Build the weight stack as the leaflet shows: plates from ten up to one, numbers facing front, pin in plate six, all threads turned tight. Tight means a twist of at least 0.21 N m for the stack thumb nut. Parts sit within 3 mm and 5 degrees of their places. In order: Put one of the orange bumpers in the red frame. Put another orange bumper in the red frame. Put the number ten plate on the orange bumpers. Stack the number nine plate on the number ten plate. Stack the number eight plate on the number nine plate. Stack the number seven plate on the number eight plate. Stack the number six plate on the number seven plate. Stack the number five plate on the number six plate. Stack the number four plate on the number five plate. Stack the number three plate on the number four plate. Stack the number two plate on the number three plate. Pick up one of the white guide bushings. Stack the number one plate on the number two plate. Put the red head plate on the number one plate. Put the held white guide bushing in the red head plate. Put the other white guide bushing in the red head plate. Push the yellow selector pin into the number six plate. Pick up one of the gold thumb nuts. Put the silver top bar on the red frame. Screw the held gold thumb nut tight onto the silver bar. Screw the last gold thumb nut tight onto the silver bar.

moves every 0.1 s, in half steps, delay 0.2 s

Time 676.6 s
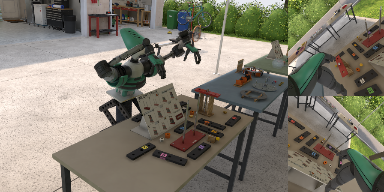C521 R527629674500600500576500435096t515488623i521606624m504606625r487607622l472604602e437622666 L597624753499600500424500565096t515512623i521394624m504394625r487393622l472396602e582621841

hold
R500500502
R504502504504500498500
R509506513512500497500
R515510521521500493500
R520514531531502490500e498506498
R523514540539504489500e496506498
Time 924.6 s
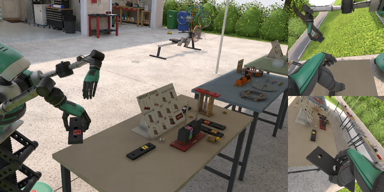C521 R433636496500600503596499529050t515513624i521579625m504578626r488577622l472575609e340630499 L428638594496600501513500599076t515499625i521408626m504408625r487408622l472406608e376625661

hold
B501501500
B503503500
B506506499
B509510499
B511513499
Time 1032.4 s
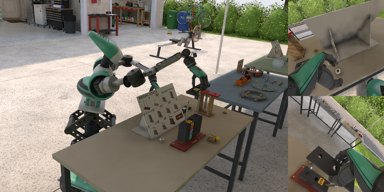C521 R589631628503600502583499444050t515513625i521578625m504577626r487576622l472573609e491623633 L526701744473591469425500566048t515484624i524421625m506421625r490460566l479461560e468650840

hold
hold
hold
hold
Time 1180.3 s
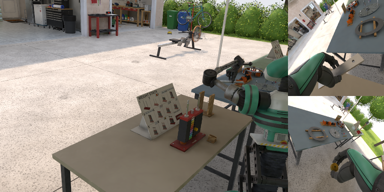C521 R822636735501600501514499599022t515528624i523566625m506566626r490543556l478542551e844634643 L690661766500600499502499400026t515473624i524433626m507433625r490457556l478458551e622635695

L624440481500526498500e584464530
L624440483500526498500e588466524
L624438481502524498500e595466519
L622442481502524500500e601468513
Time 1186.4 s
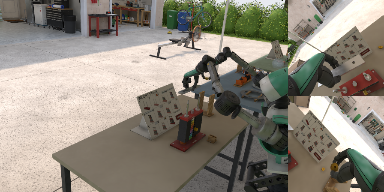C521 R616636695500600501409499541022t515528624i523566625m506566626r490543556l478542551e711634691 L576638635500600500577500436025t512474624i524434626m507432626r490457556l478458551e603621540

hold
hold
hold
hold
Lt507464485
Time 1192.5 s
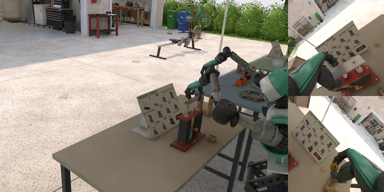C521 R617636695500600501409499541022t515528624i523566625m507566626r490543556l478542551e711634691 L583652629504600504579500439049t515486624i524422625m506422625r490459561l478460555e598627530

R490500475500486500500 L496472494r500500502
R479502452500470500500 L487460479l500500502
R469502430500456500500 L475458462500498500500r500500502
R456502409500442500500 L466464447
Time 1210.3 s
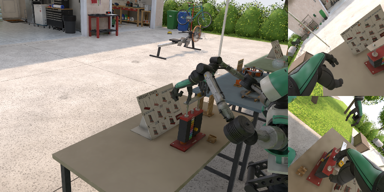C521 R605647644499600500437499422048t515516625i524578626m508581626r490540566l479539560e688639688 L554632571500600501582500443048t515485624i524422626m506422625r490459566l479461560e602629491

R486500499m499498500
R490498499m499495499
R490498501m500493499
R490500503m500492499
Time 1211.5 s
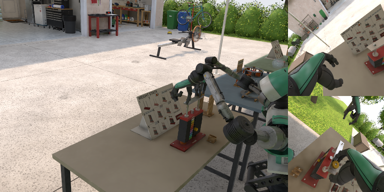C521 R597647645499600500437499422048t515516625i524579626m506579625r490540566l479539560e682638685 L553633571500600501582500443048t515485624i524422626m506422625r490459566l479461560e602629491

R495498514
R497500516i499495499
R499500516i498493499m500499500
R499500518i498491499
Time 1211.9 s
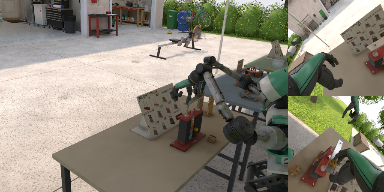C521 R595647647499600500437499422046t515516625i525583626m506572624r490540566l479539560e681638684 L553633571500600501582500443048t515485624i524422626m506422625r490459566l479461560e602629491

R499500518i498489499m500504501
R499500518i498487499m500505501
R505498518i499486499
R509498517i499486499
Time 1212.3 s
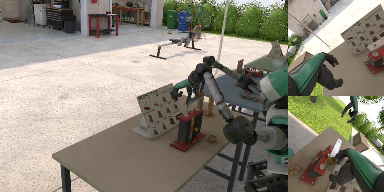C521 R594647649499600500437499423047t515516625i523583625m506575624r490540566l479539560e680638684 L553633571500600501582500443048t515485624i524422626m506422625r490459566l479461560e602629491

R511498517i500485499
R513498513i501487498
R515498509i501488498
R516498503i501497499
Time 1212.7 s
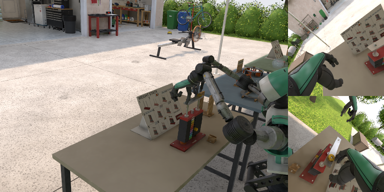C521 R595647652499600500436499423044t515516625i522574625m506577625r490540566l479539560e681638685 L553633571501600501582500443048t515485624i524422626m506422625r490459566l479461560e602629491

R514498503i501504501
R512500503i501508502
R512500503i501509502
R512500499i501509501
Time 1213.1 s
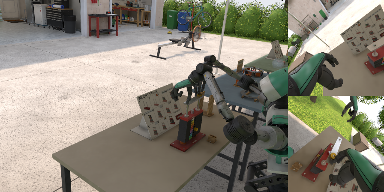C521 R598647653499600500437499423041t515517625i523569624m506577625r490540566l479539560e683639686 L554632571500600501582500442048t515485624i524422626m506422625r490459566l479461560e602629491

R514500495i502508501
R515500493i502508500
R513500491
R513500491i502508500e510494503
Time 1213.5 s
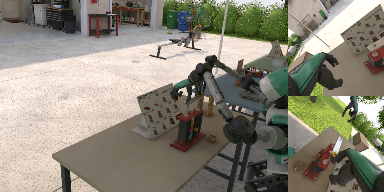C521 R600647654498600500436499423044t515517625i523574625m506577625r490540566l479539560e685639687 L553633571500600500582500442048t515485624i524422626m506422625r490459566l479461560e602629491

R511500489
R509500489
R509502489i501507501
R507502488
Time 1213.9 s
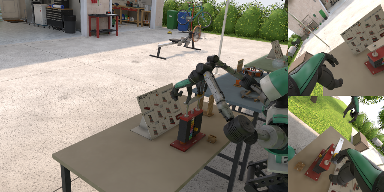C521 R602647653499600500437499423045t515517625i524577625m506577625r490540566l479539560e687639687 L554632571500600501582500443048t515485624i524422626m506422625r490459566l479461560e602628491

R509502487m501502501
R509502485i501504500
R507502482
R505502482i500498500m502505502
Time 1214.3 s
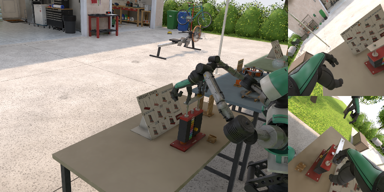C521 R604647651498600500436499423046t515516625i525582626m505574624r490540566l479539560e689639688 L553633571500600500582500443048t515485624i524422626m506422625r490459566l479461560e602629491

R503502484i499495500m502507502
R503504484m502509502
R503504484m501510502
R499504482m501512503
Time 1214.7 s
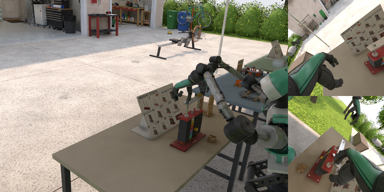C521 R605646649498600500436499423044t515516625i525580626m506572624r490540566l479539560e689639688 L554632571500600500582500443048t515485624i524422626m506422625r490459566l479461560e602629491

R495504484m501512503
R491504483m501513503
R491506483m501515503
R489506485m500517503
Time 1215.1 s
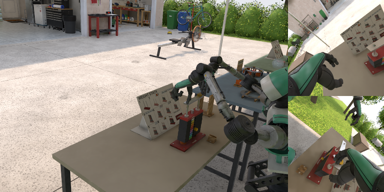C521 R606646646498600500436499423043t515516625i524578626m507571624r490540566l479539560e689639688 L554632571500600500582500442048t515485624i524422626m506422625r490459566l479461560e602629491

R485506487m500518503
R480504493m499517502
R496502500m499518502
R498504502m498519502
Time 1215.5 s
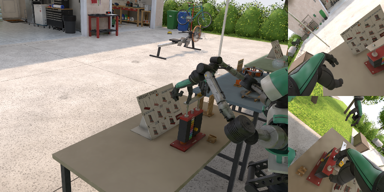C521 R605646644499600500437499422044t515516625i524578626m508573625r490540566l479539560e687639687 L554632571500600501582500442048t515485624i524422626m506422625r490459566l479461560e602629491

Rm498518502
Rm497516501
hold
hold
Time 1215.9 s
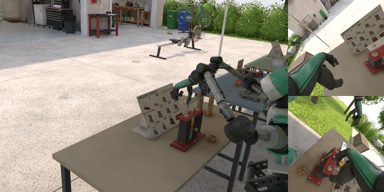C521 R606646645498600500437499422046t515516625i524578626m507577625r490540566l479539560e688639688 L554632571500600501582500443048t515485624i524422626m506422625r490459566l479461560e602629491

R496494502
R500484502m498515502
R496480500
R488484495m500496500
R474490494m501487499
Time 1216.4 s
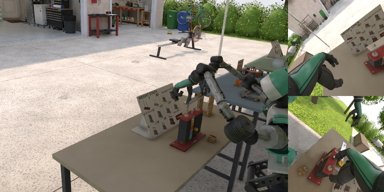C521 R606645645499600500437499422052t515516625i524578626m505590627r490540566l479539560e688639688 L554632571500600501582500443048t515485624i524422626m506422625r490459566l479461560e602629491

R461496491m502487499
R453500489m501491499
R453502489
R465506491
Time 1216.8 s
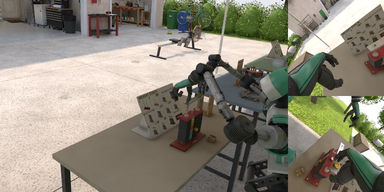C521 R601643644499600500437499422048t515516625i524578626m506581626r490540566l479539560e683637685 L554632571500600501582500443048t515485624i524422626m506422625r490459566l479461560e602629491

R480514495
R494520498
R500522500
R502516502
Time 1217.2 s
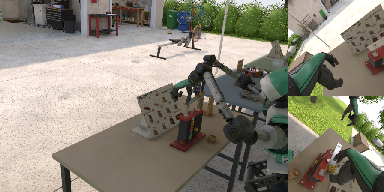C521 R594644642499600500437499423046t515516625i524578626m506578626r490540566l479539560e677637682 L553633571500600501582500443048t515485624i524422626m506422625r490459566l479461560e602629491

R500506500
hold
hold
hold
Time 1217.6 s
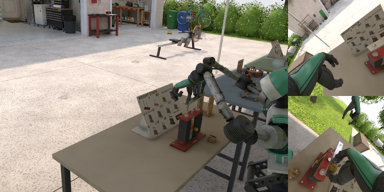C521 R594647642499600500437499423046t515516625i524578626m506578626r490540566l479539560e678639683 L553633571500600501582500443048t515485624i524422626m506422625r490459566l479461560e602629491

R504500500t500502500i500496500m500497500
R508500503t500508500i500490500m500491500
Rt500512500i500486500m500487500
Rt500512500i500486500m500487500
Rt500511499i499492499m500494499
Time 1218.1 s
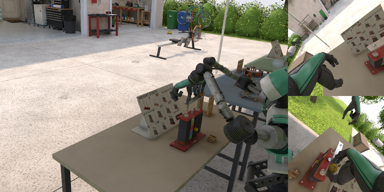C521 R594647642499600500437499423041t515518625i524574626m506575626r490540566l479539560e679639683 L553633571500600501582500443048t515485624i524422626m506422625r490459566l479461560e602629491

Rt500501499i499496499
Rt502515496i498491497m500494497r500500499l500500499
Rt503528490i498485495m499487495r500500497l500500497
Rt504537484i497480492m499483492
Ri497479492r500500497
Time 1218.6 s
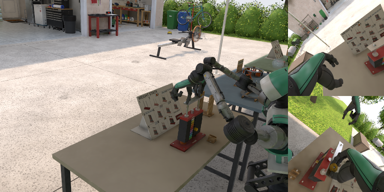C521 R594647642499600500437499423024t515526625i524565626m506565625r490540566l479539559e679639683 L553633571500600501582500443048t515485624i524422626m506422625r490459566l479461560e602629491

Rt505535485m500485493r500500497l501501498
Rt506530488i496481493m500487495r500500497l501501498
Rt506525491i496483494m500490496r500500497l501501498
Rt506527490r500500497l500500498
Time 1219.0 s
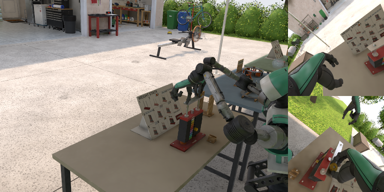C521 R594647643499600500437499423019t513529624i526564626m506562624r490540562l479540556e679639683 L553633571500600501582500443048t515485624i524422626m506422625r490459566l479461560e602629491

Rt506520494i497486496m500493498l500500498
Rt506521493m500492497r500501497l500500498
R502498498500502500500t506523493i496484495l500501498
R504500498500514500500t506523492m500491496e512490505
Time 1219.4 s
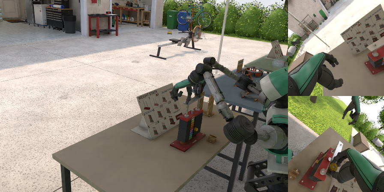C521 R594647643499600500437499423020t513528624i526565626m506562625r490540559l479540553e679639683 L553633571500600501582500443048t515485624i524422626m506422625r490459566l479461560e602629491

R504498498500528500500r499501499l500501499
R504498498500536500500t507523493l500501499
R504498498500538500500t509524492r499501499
R502498498500538500500
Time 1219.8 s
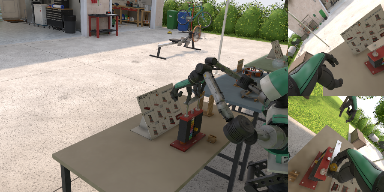C521 R595647642499600500428499431020t511528624i525564626m506563625r490541557l479541552e681637684 L553633571500600501582500443048t515485624i524422626m506422625r490459566l479461560e602628491

R502498498500538500500
R502498498500540500500t512524492m500490496r500501499
R502498498500538500500
R500500500500530500500
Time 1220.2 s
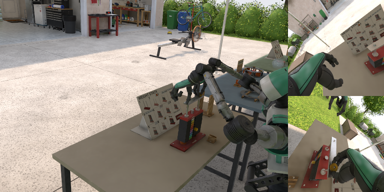C521 R595647642499600500412499452020t510528624i525563626m506564625r490542556l478542551e684636686 L553633571500600501582500443048t515485624i524422626m506422625r490459566l479461560e602629491

R500500502500520500500t510525492m499487495
R500500502500514500500
R500500502500514500500
R500500502500514500500t511525492e504490500
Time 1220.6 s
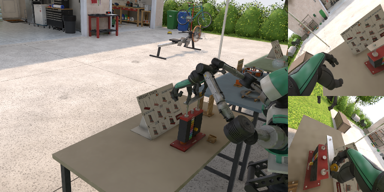C521 R595647642499600500405499468021t512528624i525563626m506565626r490543556l478542551e686635686 L554633571500600501582500443048t515485624i524422626m506422625r490459566l479461560e602628491

R500500502500514500500
R500500502500514500500
R500500504500514500500
R500500502500514500500
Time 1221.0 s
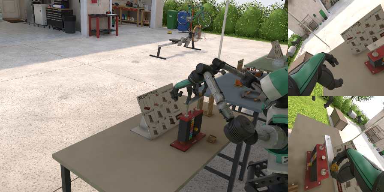C521 R595647642499600500403499478021t512528624i525562626m506565626r490543556l478542551e687634686 L554633571500600501582500443048t515485624i524422626m506422625r490459566l479461560e602628491

R500500502500514500500t512525492
R500500502500514500500
R500500502500496500500
R500500502500492500500
